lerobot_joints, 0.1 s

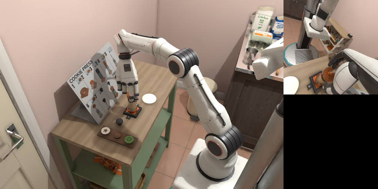R joints 19 41 65 -31 134 160, 590 -128 142, 0 0 -100, -65 76 0, 68, tips 21 22 176, 34 111 178, 9 111 178, -14 57 92, -30 56 84. Torso joints 511. Base. Camera 28 691 1057, 38 -62 -68, -85 -52 0
{"j1.pos": 18.9, "j2.pos": 41.2, "j3.pos": 65.1, "j4.pos": -31.3, "j5.pos": 134.3, "j6.pos": 160.5, "grip.pos": 50, "thumb_x.pos": 21.0, "thumb_y.pos": 21.6, "thumb_z.pos": 176.4, "index_x.pos": 34.1, "index_y.pos": 111.2, "index_z.pos": 178.3, "middle_x.pos": 8.9, "middle_y.pos": 111.1, "middle_z.pos": 177.7, "ring_x.pos": -13.6, "ring_y.pos": 56.8, "ring_z.pos": 91.6, "little_x.pos": -30.5, "little_y.pos": 55.5, "little_z.pos": 83.7, "t1.pos": 511.2, "forward.pos": 0.0, "left.pos": 0.0, "turn_left.pos": 0.0}

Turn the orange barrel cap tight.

{"j1.pos": 15.3, "j2.pos": 43.1, "j3.pos": 61.9, "j4.pos": -45.6, "j5.pos": 142.9, "j6.pos": 141.0, "grip.pos": 50, "thumb_x.pos": 21.0, "thumb_y.pos": 21.2, "thumb_z.pos": 176.4, "index_x.pos": 34.1, "index_y.pos": 111.4, "index_z.pos": 178.3, "middle_x.pos": 8.9, "middle_y.pos": 111.3, "middle_z.pos": 177.7, "ring_x.pos": -13.9, "ring_y.pos": 56.7, "ring_z.pos": 93.6, "little_x.pos": -29.8, "little_y.pos": 55.6, "little_z.pos": 84.2, "t1.pos": 511.2, "forward.pos": 0.0, "left.pos": 0.0, "turn_left.pos": 0.0}
